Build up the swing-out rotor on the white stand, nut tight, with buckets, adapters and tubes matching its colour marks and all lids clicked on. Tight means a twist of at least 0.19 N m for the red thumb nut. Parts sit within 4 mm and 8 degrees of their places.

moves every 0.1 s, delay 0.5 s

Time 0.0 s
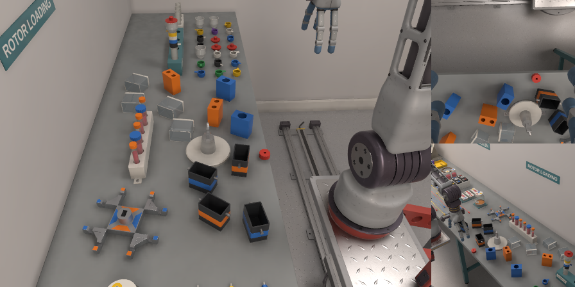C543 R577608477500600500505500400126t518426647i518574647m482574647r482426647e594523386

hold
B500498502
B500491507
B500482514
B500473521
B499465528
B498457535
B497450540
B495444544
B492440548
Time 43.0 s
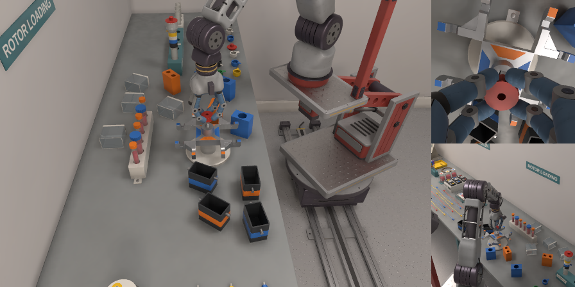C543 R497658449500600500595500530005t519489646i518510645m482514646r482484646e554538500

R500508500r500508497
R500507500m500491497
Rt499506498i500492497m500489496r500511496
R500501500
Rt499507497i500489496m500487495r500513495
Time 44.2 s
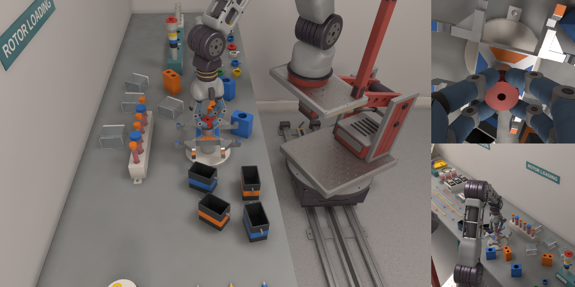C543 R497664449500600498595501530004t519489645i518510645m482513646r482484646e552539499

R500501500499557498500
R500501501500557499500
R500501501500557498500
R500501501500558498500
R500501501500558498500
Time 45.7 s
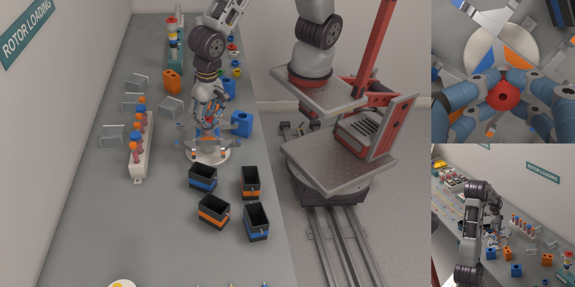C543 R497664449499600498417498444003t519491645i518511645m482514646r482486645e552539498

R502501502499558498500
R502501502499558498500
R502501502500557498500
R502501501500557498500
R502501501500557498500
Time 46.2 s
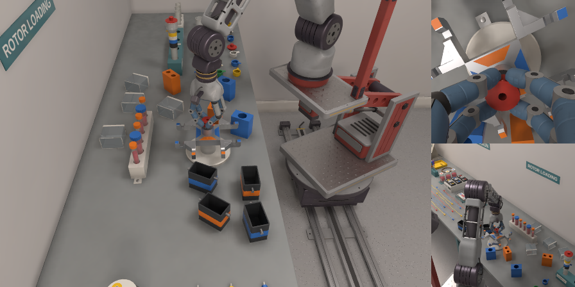C543 R497664449499600498411500545004t519491645i518510645m482514645r482486645e552540498

R502501501500556498500m500481492
R502501500500549499500t499505497i500490495m500487495r500512495
R502501500500539499500t499496500i500502500m500498499r500502499
R502501500500523499500t499490502i500510502m500507501r500495501
Rt499490502i500511502m500508501r500494501
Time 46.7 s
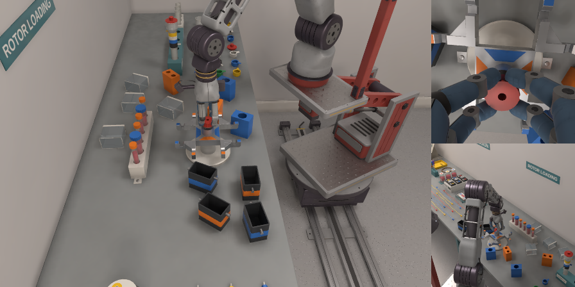C543 R497664449500600497497503600003t519491645i518510645m482513645r482485645e552540499

R501501499500501500500t499490502i500511502m500508501r500494501
Rt499494501i500505501m500503501
R500500500500497500500t500499500i500501500r500499500
R499500500500484501500t500502500r500501500
R499500500500469501500
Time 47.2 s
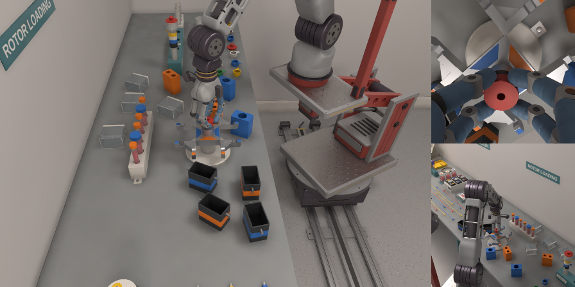C543 R497664449500600497561502579015t519484646i518515646m482517646r482482646e552539499

R500500500500454501500
R500500500500445501500
R500500500500442502500
R500500500500442502500
R500500500500441501500
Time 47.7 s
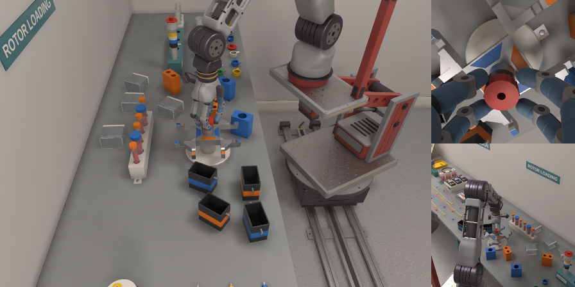C543 R497664449499600497547503588027t518478647i518522647m482521647r482478646e552539499

R499500499500441501500
R499500499500441501500
R500500500500441501500
R500500500500441501500
R500500500500441502500
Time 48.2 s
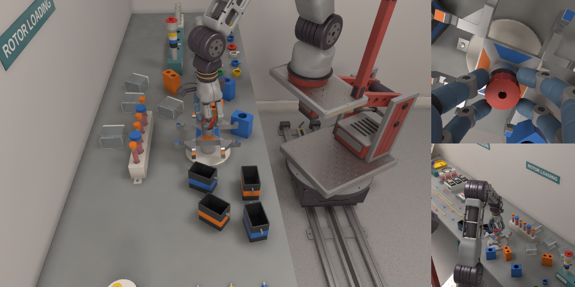C543 R497664449500600498450502586026t518479647i518522647m482521647r482479646e552540499

R500500500500441501500
R500500500501441501500
R500500500500441501500
R500500499500441501500
R499500500500441501500
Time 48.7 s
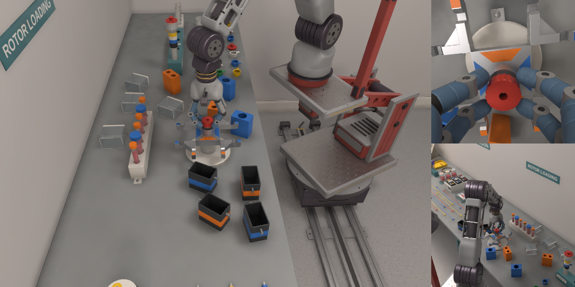C543 R497664449500600498400500494026t518479647i518522647m482521647r482479646e552540498

R500500500500441501500
R500500500500441500500
R500500499501441500500
R499500499501441501500
R500499500500441501500
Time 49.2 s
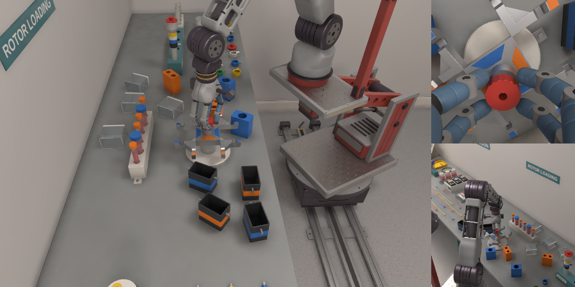C543 R497664449500600499460499408026t518479647i518522647m482521647r482479646e552540498

R500500500500441500500
R500500500500441500500
R499500499500441500500
R500500499500442500500t500503500i500498500m500498500r500501500
R500500500500450500500t500506500i500495500m500494500r500505500
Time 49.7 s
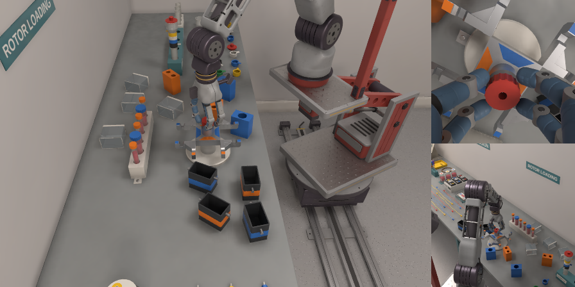C543 R497664449500600500564500423026t518479647i518522647m482521647r482479646e551540497

R500500500500460500500t500506500i500495500
R500500500500477500500t500505500i500495500m500494500r500505500
R500500500500492500500i500495500m500499500r500505500
Rt500504498i500494498m500494498r500504498
Rt500510495i500487494m500487494r500511495
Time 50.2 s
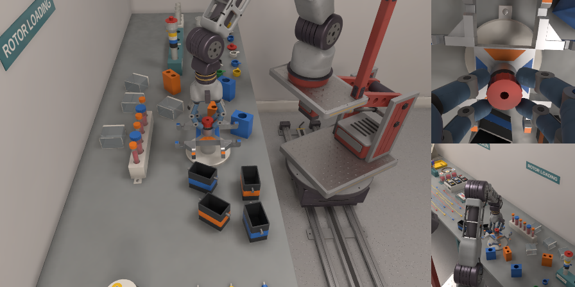C543 R497664448500600500598500520023t518481647i518521647m482520647r482480646e551541497

R500500500500503501500t500515493i500480491m500480491r500517492
R500500500500516501500i500480491m500480491
R500499500500531500500t500510496i500487495m500487495r500509497
R499499500500545500500
R499499500500554500500
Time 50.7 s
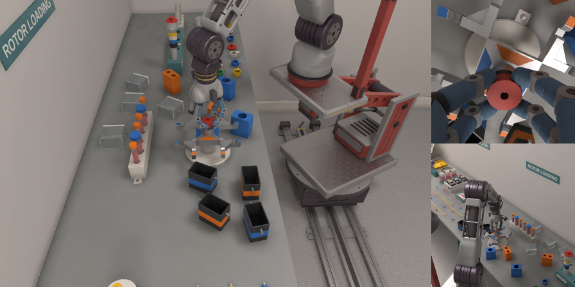C543 R497664449500600500588500547014t518486647i518516647m482515647r482487646e551540497

R500499499500558500500i500486494m500486494r500510495
R500499499500559500500t499512495i500484493m500484493r500512495
R500499499501559500500t499514494i500482492m500483492r500514494
R500499499501559500500t499515493i500481491m500482492r500515493
R500499499500559500500
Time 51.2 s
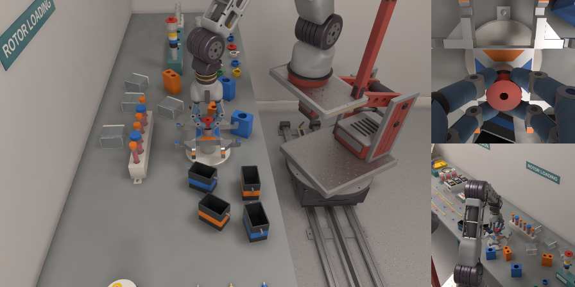C543 R497664449500600501600500496011t519487646i518515646m482513646r482488645e551540497

R500499499500559501500
R500499499500559500500
R500499499500559500500
R500499499500559500500i500483492m500484492
R500499499500559500500
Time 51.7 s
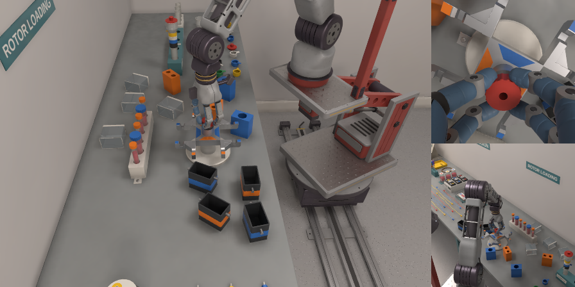C543 R497665449500600501542501409011t519487646i518514646m482512645r482488645e551541497

R499499498500559500500
R499499498500559501500
R499499498500559501500
R499499498500559501500
R499499498500559500500
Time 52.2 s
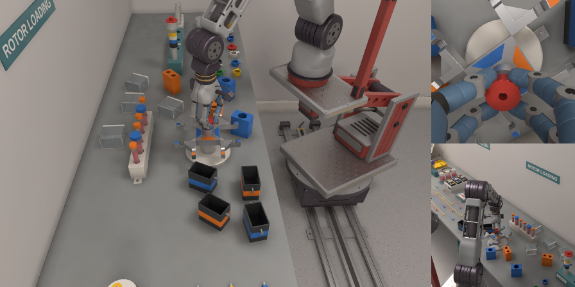C543 R497665449501600501439501421010t519487646i518513645m482512645r482488645e551541497

R499499498500558500500
R499499498500558501500
R499499498500559501500
R499499498500559501500
R498499499501559501500
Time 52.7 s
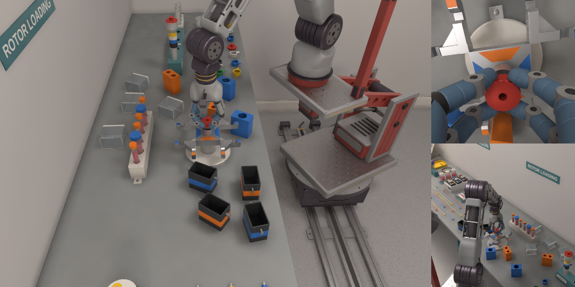C543 R497665449501600501402501519010t519487646i518513645m482512645r482488645e551541497

R498499499501559500500i501483492m501482492r501514493
R499499499500558500500t499511495i501487494m501486494r501511495
R499499499500550501500t500504499i500495499m500495499r500504499
R499499499500540501500t500499500i500499500m500501500r500499500
R499499500500523500500i500500499
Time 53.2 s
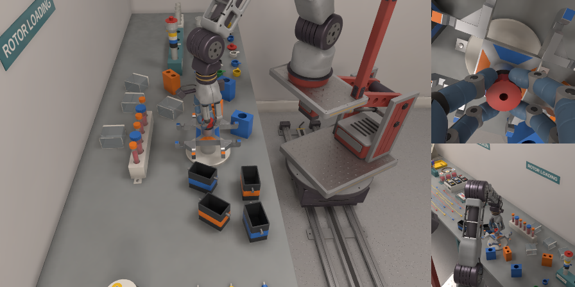C543 R497665449500600500471500596010t519487646i518514645m482513645r482489645e551540497

R499500500500508500500t500499500i500500499m500500499r500499500
Rr500499500
Rt500497500i500502500m500501500r500497500
Rt500494500i500505500m500504500r500493501
Ri500506500m500505500r500491501
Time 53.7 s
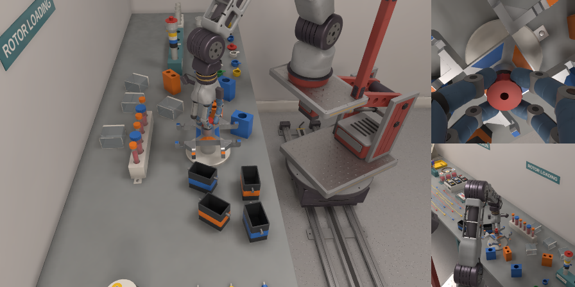C543 R497665448500600500557500582014t519486646i518516646m482515646r482488645e551540497

Ri500505501m500505500r500494501
Ri500501501m500503500r500498501
Rt499499500m500500501
hold
Ri500499500m500499500
hold
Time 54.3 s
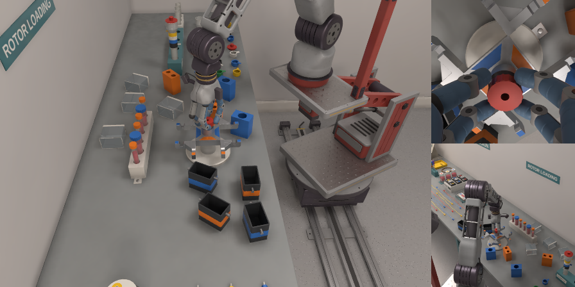C543 R497665448500600500559500581024t519480646i518520646m482519646r482481646e551541497

hold
R500500500500484500500
R500500500500467500500
R500500500500454500500
R500500500500446500500
R500499500500442500500
R500499500500441500500
R500500500500441500500
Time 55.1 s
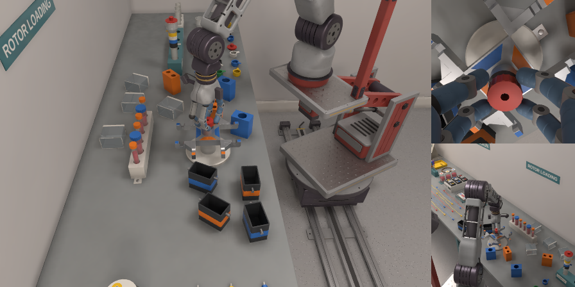C543 R497665448500600500551500586026t518479646i518521647m482521646r482479647e551541497

R500500500500441500500
R501500500500441500500
R501500500500441500500
R500500500500441500500
R500500500500441500500
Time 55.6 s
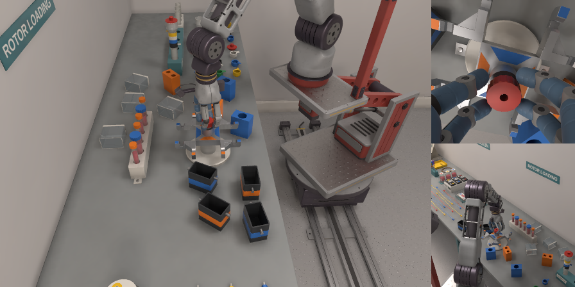C543 R497664448500600500457500590026t518479646i518521647m482521646r482479647e551540497

R500500500500441500500
R500500500500441500500
R500500500500441500500
R500500500500441500500
R500500500500441500500
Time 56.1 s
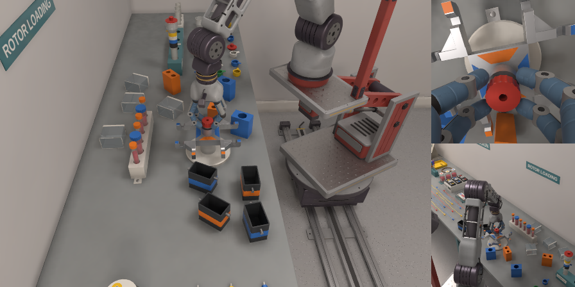C543 R497664448499600500400499502026t518479646i518521647m482521646r482479647e552540497

R500500500500441500500
R500500500500441500500
R500500500500441500500
R500500500500441500500
R500500500501441500500
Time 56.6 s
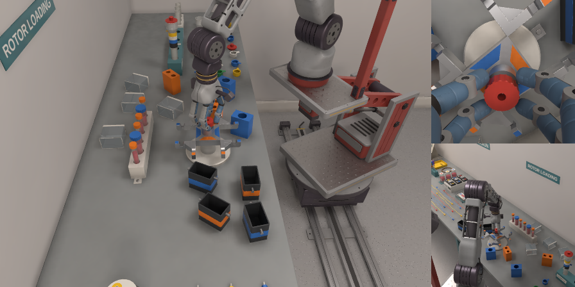C543 R497664448499600500453500412026t518479646i518521647m482521646r482479647e552540497

R500499500501440500500
R500499500500440500500
R500500500499441500500
R500500500500443500500t500501500i500498500m500499500r500502500
R500500500500450500500t500505500i500495500m500496500r500505500
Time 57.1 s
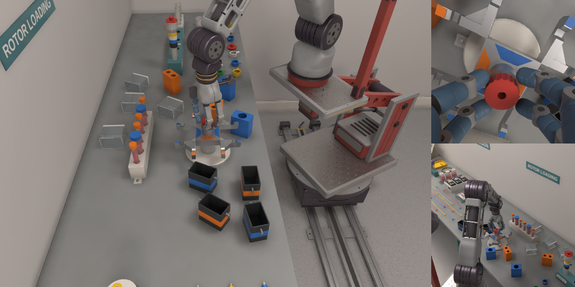C543 R497664448500600499557500418026t518479646i518521647m482521646r482479647e551540497

R501500500500460500500i500495500r500505500
R500500500500477500500t500505500i500495500m500495500r500505500
R500500500500492500500t500505500i500495500m500495500r500504500
Rt500499500i500499500r500503500
R500500500500500500500t500503498i500493497m500495498r500506498
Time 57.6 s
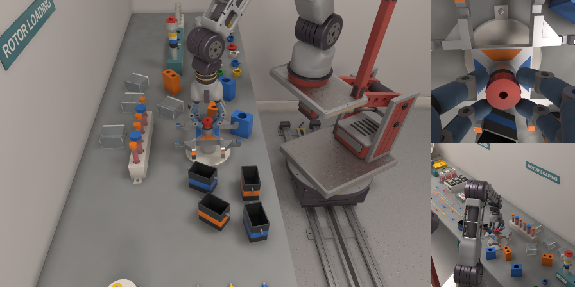C543 R497664449500600500599500513026t518479646i518521647m482521646r482480647e551540497

Rt500508496i500487494m500490495r500511495
R500500499500503500500t500511495i500484493m500487494r500514493
R500499499500516500500t500510496r500513494
R500499500500531500500t500509497m500489496
R500499500500545500500t500510496i500484493m500487494r500514494
R500499500500555500500t500509497i500486494m500489495r500512495
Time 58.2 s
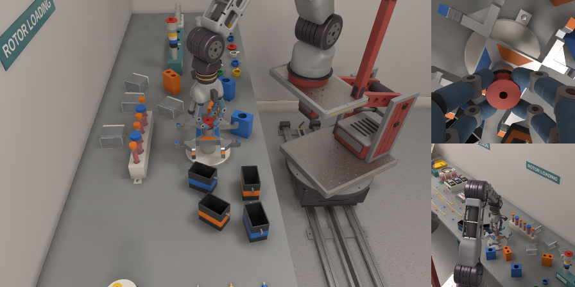C543 R497664449500600500587500550016t518484646i518516647m482515647r482486647e551540497

R500499500500559500500i500486495m500489496
R500499500501559500500i500485494m500488495r500513494
R500499499501559500500t500511495i500483493m500486494r500515493
R501499499500559500500t500513495i500481492m500484493r500517492
R501499500500559500500t499513494i500481491m500484493r500518492
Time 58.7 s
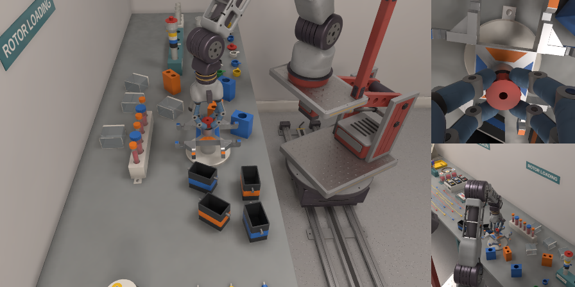C543 R497665449500600500600500510012t519486646i518514646m482513645r482488645e551540497

R501499500500559500500
R501499500500559500500
R501499499500559500500
R501499499500560500500
R501499499500560500500
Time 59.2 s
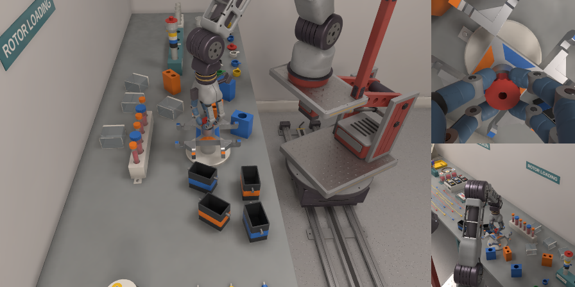C543 R497665449500600501554500416011t519486646i518513646m482512645r482488646e551541497

R501499499500559500500
R501499499500559500500
R501499499500559500500
R500499499500559500500
R500499498500559500500
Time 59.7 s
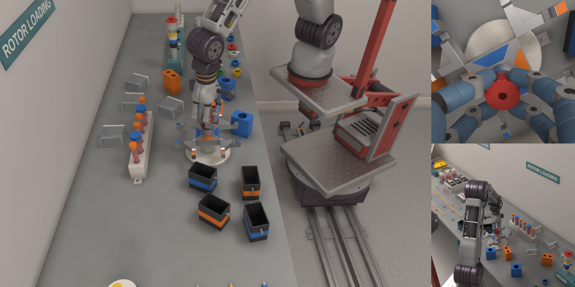C543 R497665449500600500449500414011t518486646i518513646m482512645r482488646e551541497

R500499498500559500500
R500499498500559500500
R500499498500559501500
R500499498501560501500
R500499499500560500500
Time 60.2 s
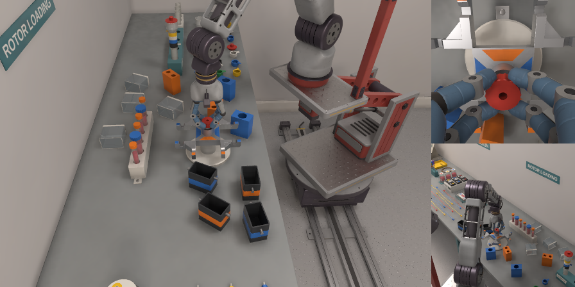C543 R497665449500600500400500506011t518486646i518513646m482512645r482488646e551540497

R500499499500559500500
R500499499500557500500t500510496i500485494m500487495r500513494
R500499499500551500500t500503498i500495498m500496498r500505498
R500499499500541500500t500499500i500501500m500501500r500499500
R500499499500523500500
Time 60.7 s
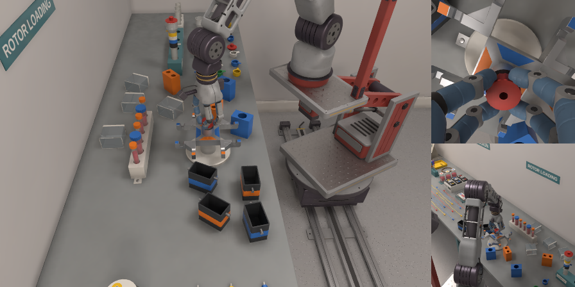C543 R497665449500600501460499592011t518487645i518514646m482513645r482489645e551540497

R500500500500508500500r500499500
R500500500t500499500i500500499m500500499
Rt500497500i500502500m500502500r500497500
Rt500496500i500504500m500504500r500496500
hold
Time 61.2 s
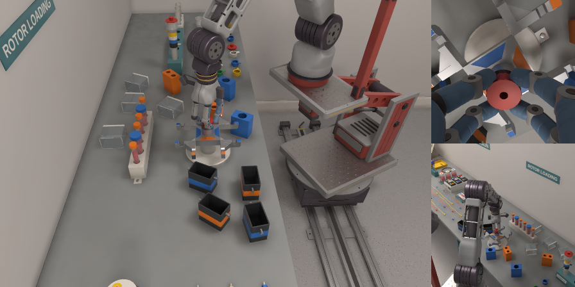C543 R497665449500600500553500585014t519485645i518515646m482514646r482488646e551540497

Rt500499500m500502500
R500500500500491500500r500498500
R500500500500476500500t500499500i500501500m500501500r500497500
R500500500500461500500t500499501m500502501
R500500500500449500500t500499501r500498501
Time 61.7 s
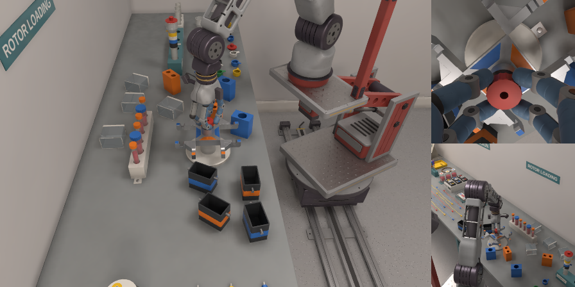C543 R497665448500600500559500581020t519482646i518518646m482517646r482485646e551541497

R500500500500443500500
R500500500499442500500t500499500
R500500500499441500500
R500500500500441500500
R500500500500441500500
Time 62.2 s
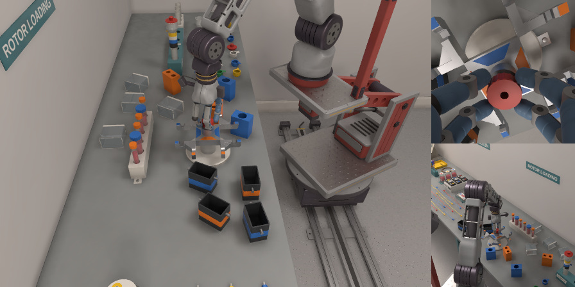C543 R497665448500600500530500595024t519480646i518520646m482520646r482481646e551541497

R500500500500441500500
R500500500500441500500
R500500500500441500500
R500500500499441500500
R500500500499441500500
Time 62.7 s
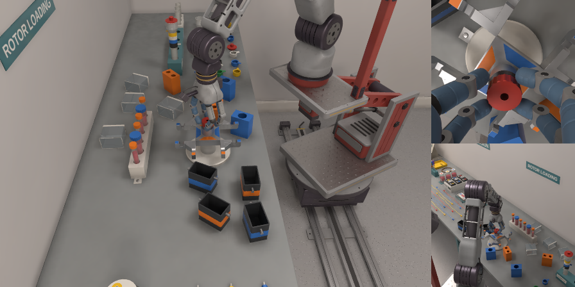C543 R497665448500600500430500571025t519479647i518521646m482521647r482479647e551540497

R500500500500441500500
R500500500500441500500
R500500500500441500500
R500500500500441500500
R500500500500441500500
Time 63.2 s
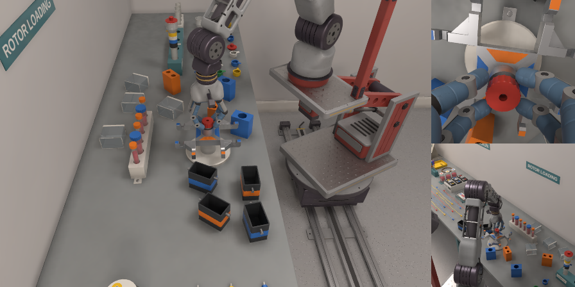C543 R497665448500600500405500469026t519479647i518521646m482521647r482479647e551540497

R500500500500441500500
R500500500500441500500
R500500500500440500500
R500500500500441500500
R500500500500441500500
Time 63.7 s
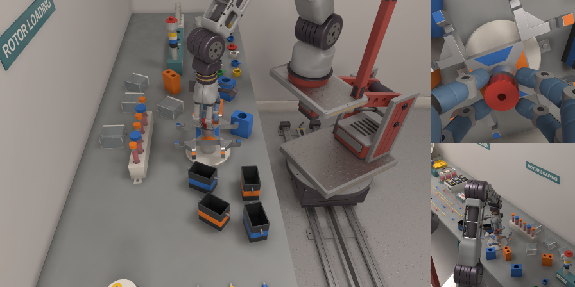C543 R497665448500600500484500401026t519479647i518521646m482521647r482479647e551540497

R500500500500441500500
R500500500500441500500
R500500500500445500500t500503500i500497500m500496500r500504500
R500500500500454500500t500505500i500496500m500495500r500506500
R500500500500468500500t500505500i500496500m500495500
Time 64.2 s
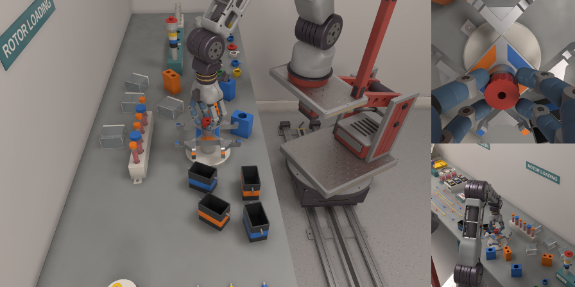C543 R497665448500600500581500441026t519479647i518521646m482521647r482479647e551541497

R500500500500485500500t500505500i500496500m500495500r500505500
Rt500502500i500496500m500496500
Rt500503499i500496499m500496498r500505498
Rt500507497i500490496m500491496r500510495
Rt500510495i500485493m500486493r500515493
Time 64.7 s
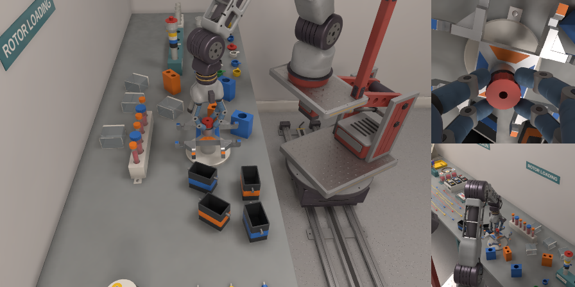C543 R497665448500600501592500538021t519482647i518518646m482518647r482482647e551541497

R500499500500503500500m500487495
R500499500500516500500i500486495r500512495
R500499500500531501500i500487495m500489496
R500499500500545501500
R500499500500555500500
R500499500500559500500
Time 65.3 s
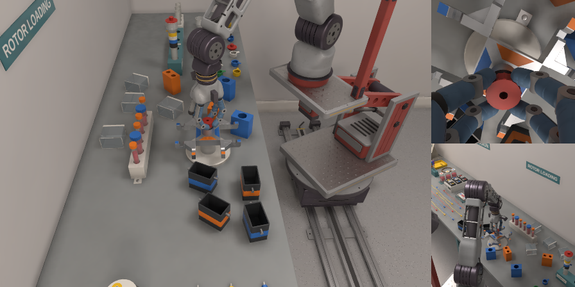C543 R497665448500600501587500550013t519486646i518515646m482513646r482488646e551541497

R500499500500559501500t499510496i500485494m500488495r500514494
R500499500500559501500t499512495i500483492m500486493r500516493
R501499500500559500500t499513495i500481492m500484493r500518492
R501499500500559500500
R501499500500559500500t499513494i500482492
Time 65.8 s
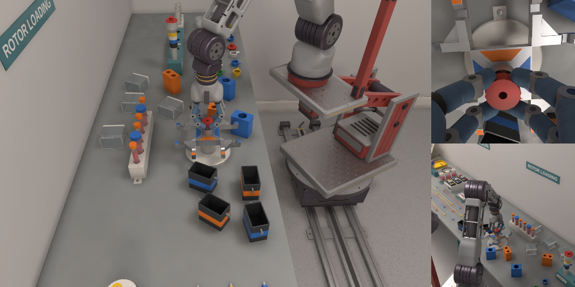C543 R497665448500600501599500489013t519486646i518515646m482512645r482488646e551541497

R501499500500559500500
R501499500500559500500
R501499499500560501500
R501499499500560501500
R501499499500559500500
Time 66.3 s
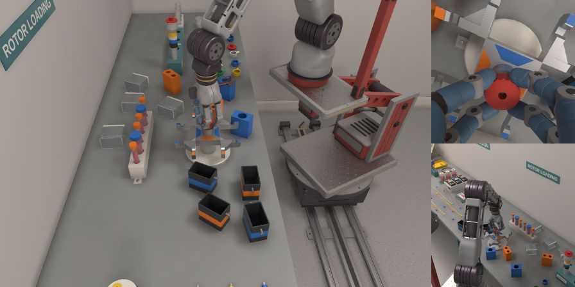C543 R497665449499600501535501406012t519486646i518514645m482511645r482488645e551541497

R501499499500559500500
R501499498500559500500
R501499498500559501500
R501499498500559501500
R500499498500559501500
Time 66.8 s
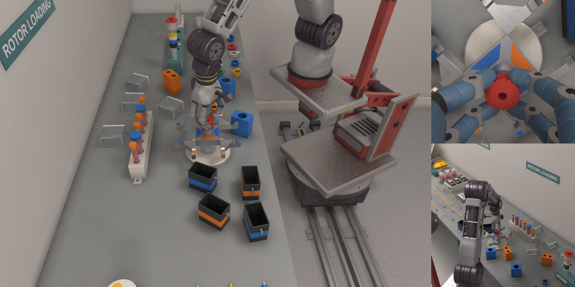C543 R497665449499600501432501427011t519486646i518514645m482511645r482488646e551541497

R500499498500559500500
R500499498500559500500
R500499498500560501500
R499499498500560501500
R499499498500559501500
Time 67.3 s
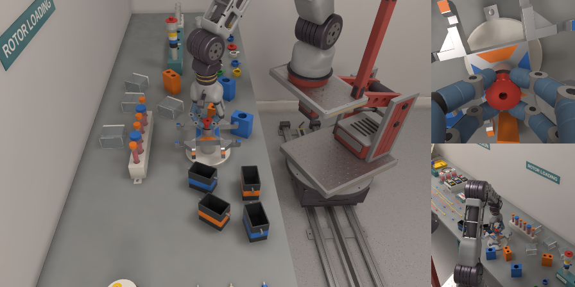C543 R497665449500600501404500527011t519487645i518514645m482511646r482489645e551541497

R499499499500557501500t500509496i500485494m500488495r500512495
R499499499500551501500t500503499i500495498m500496498r500504498
R499499499499541500500t500499500i500501500m500501500r500499500
R499499499499523500500
R500499500500508500500t500499500
